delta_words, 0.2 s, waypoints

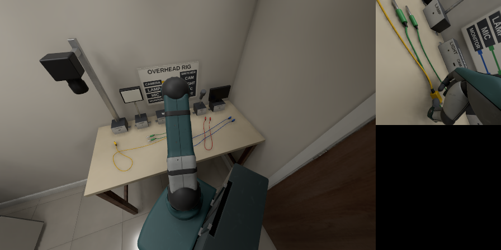R -67 761 634, 29 94 18, -51 0 86, 12, tips 17 28 106, 17 66 107, 6 43 74. Base. Head -59 47. Camera 1629, 0 73 69, 100 0 0

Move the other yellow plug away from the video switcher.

R right 0 tipaway 0 close 5t500505500i500495500m500500500 B500500500
